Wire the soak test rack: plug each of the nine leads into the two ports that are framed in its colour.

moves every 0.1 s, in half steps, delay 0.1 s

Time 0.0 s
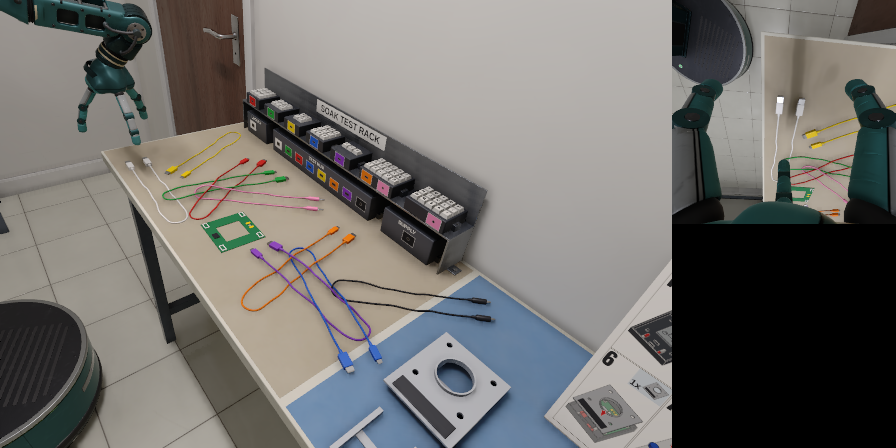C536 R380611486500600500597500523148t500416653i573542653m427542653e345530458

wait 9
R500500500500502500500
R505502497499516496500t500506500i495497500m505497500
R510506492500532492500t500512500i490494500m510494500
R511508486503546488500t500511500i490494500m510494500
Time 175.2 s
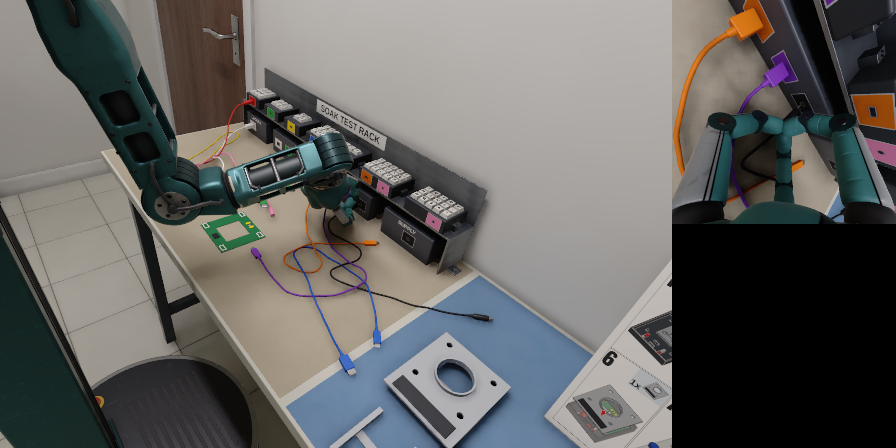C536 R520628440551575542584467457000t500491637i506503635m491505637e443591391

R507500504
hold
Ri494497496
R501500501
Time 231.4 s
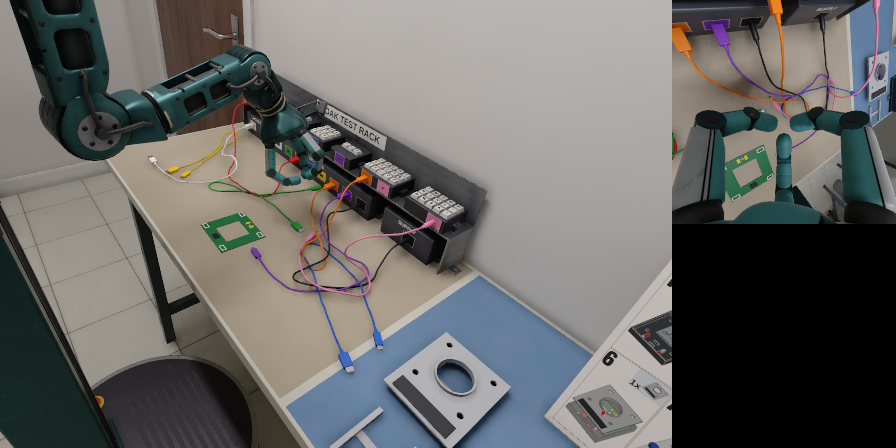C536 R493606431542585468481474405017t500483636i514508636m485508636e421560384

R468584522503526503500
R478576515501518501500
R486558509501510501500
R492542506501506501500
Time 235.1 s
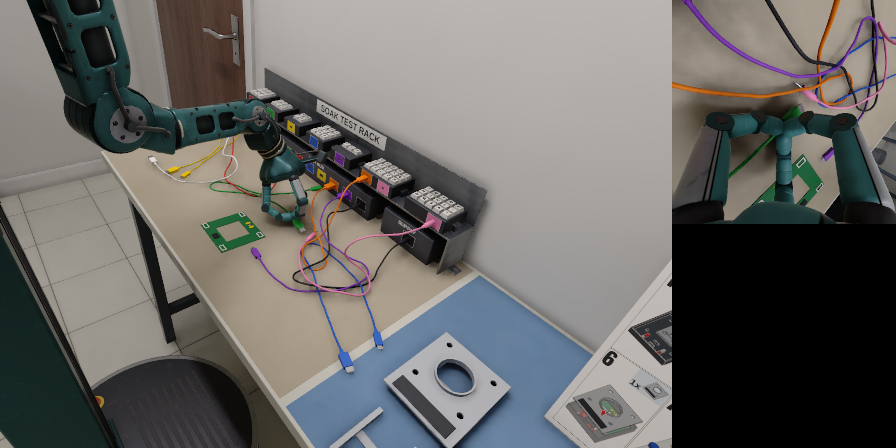C536 R490631431531586459457474414001t500491635i506503634m491505635e426560389

hold
hold
R500500500
hold
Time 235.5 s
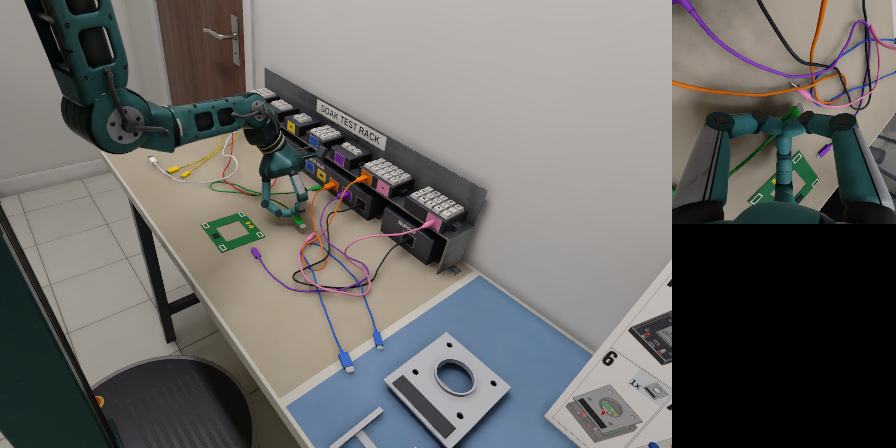C536 R490629431531586459457474414001t500491635i505503634m491505635e425560389

hold
R493488510500490500500
R484470526500476500500
R474452542500460500500
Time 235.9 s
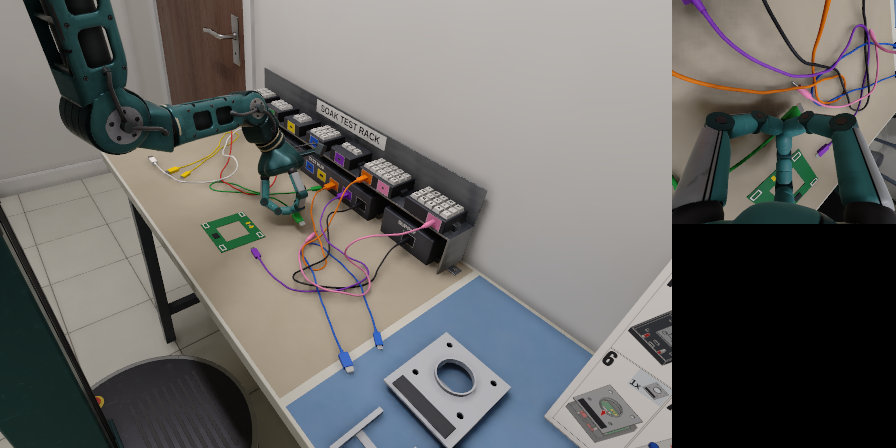C536 R489627433533585460461474412001t500491635i505503634m491505636e425560388

R466440553499446499500
R462442560499440499500i494497496m507496495
R462452569500438500500t500506496i493496495m508495494
R465474577500438500500t500507495i492496494m509495493
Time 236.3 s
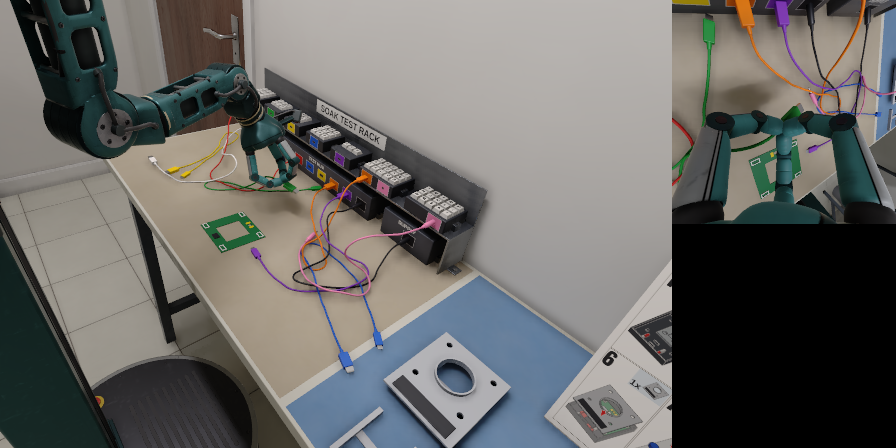C536 R482615445547585476499474404001t500491636i505503634m491505636e422560385

R468496583500438500500
R469508587501438501500
R469510590501436501500
R471512588500436500500
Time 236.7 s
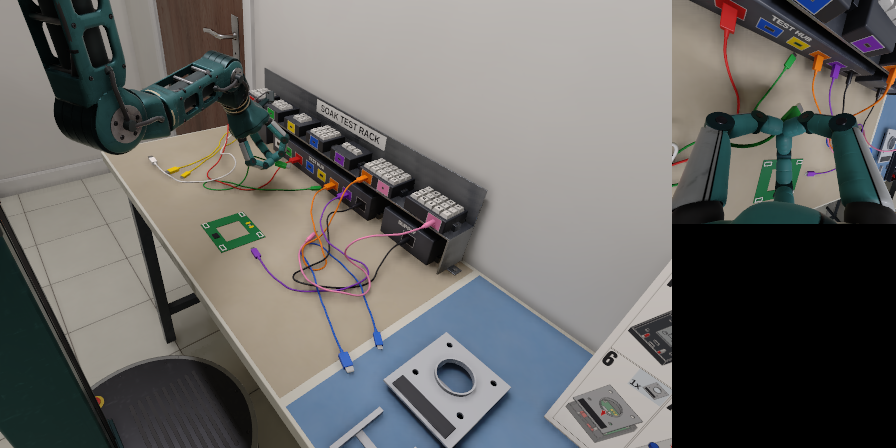C536 R475614464553585500543474413000t500491636i505503634m491505636e424560388

R472516587503438497500
R479528585507440490500
R490542582512446481500
R499548571514454477500
